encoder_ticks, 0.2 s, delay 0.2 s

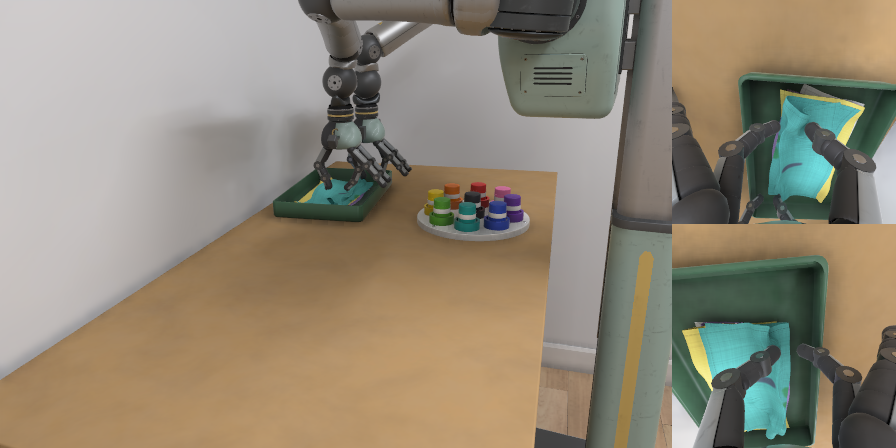R joints 101 39 -125 96 -61 6 -44, 539 -266 52, 0 0 -100, -99 -16 0, 18, tips 0 -13 145, 23 102 129, 0 23 146, -23 102 129. L joints 96 -5 -113 76 -68 11 1, 521 -72 77, 1 1 -100, 99 15 1, 28, tips 0 34 145, 23 -103 129, 0 -12 147, -23 -103 129. Torso joints 764. Base. Camera -69 1141 443, 42 -84 -33, -90 -44 -4
3200,2496,622,3142,1351,2113,1552,18,0,-13,145,23,102,129,0,23,146,-23,102,129,3142,1991,760,2916,1270,2171,2060,28,0,34,145,23,-103,129,0,-12,147,-23,-103,129,764,0,0,2048

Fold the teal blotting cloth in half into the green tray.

3229,2516,631,3174,1325,2121,1561,18,0,-13,145,23,103,128,0,23,146,-23,103,129,3142,1991,759,2916,1270,2171,2059,28,0,35,145,23,-103,128,0,-11,147,-23,-103,129,764,0,0,2048
